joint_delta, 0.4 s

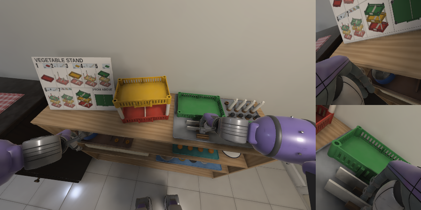R joints 48 73 -73 134 15 -70 88, 346 -255 38, 0 0 -100, 98 -22 0, 7, tips 15 36 125, 24 57 126, 6 58 125, -10 40 66. L joints 73 84 -104 137 17 -76 114, 305 345 42, 0 0 -100, -77 -64 0, 26, tips 15 -26 124, 24 -67 125, 6 -67 126, -10 -40 66. Torso joints 518. Base. Head -4 50. Camera 106 -6 530, 64 -5 -76, -7 -100 0

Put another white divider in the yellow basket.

R496498499495494504502493t500505499i499494499m500493500r500501500 L500500500500500500500501t500500500i500501500m500500500r500500500 B500500500 E500500
